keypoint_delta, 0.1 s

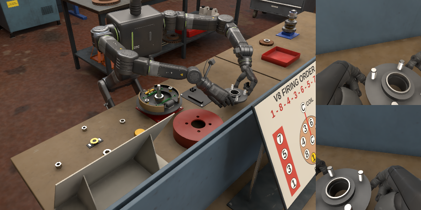R 309 761 1091, 46 80 38, 63 0 -78, 32, tips 14 15 125, 15 80 125, 6 44 74, -10 40 66, -22 39 60. L 396 762 1163, -47 80 -38, -64 0 77, 32, tips 14 -15 124, 14 -79 125, 6 -43 74, -10 -40 66, -22 -39 60. Base. Camera 1639, -1 58 81, 100 3 0

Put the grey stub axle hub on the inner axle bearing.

R502496502510499489491499513t506503500i501496500m500499499r500500500l501500500 L498496498503499496497499503t507498500i502503500m500500499r500499500l500500500 B500500500
